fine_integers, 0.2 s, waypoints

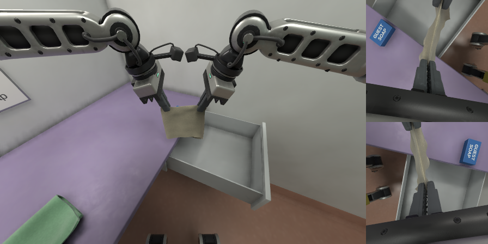R 441 -57 1018, 17 31 -93, 98 0 18, 4. L 441 53 1020, 16 -30 -94, -99 0 -17, 3. Base. Head 0 43. Camera 123 0 1248, 73 0 -68, 0 -100 0
44120,-5696,101808,-20860,-21578,-5337,387,44067,5310,102001,20968,-21555,5073,332,0,0,0,-4,7503

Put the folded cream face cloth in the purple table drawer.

44169,-5630,101810,-20852,-21591,-5231,0,44018,5273,101986,21011,-21515,5061,0,0,-1,-2244,-10,7498
